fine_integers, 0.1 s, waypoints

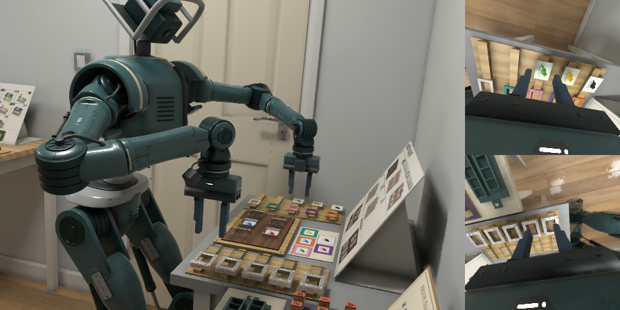R 354 -296 910, 0 -1 -100, -100 -1 0, 43. L 458 272 851, 0 0 -100, 100 -1 0, 43. Base. Camera 648 -1158 1282, -28 93 -22, 95 30 6
35396,-29634,91029,22267,-22032,55,4300,45806,27238,85123,-22261,-22101,-33,4313,0,0,0

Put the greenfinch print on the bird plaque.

35378,-29570,91039,22230,-22149,11,4300,45931,27144,84462,-22203,-22049,-29,4313,64,-40,0
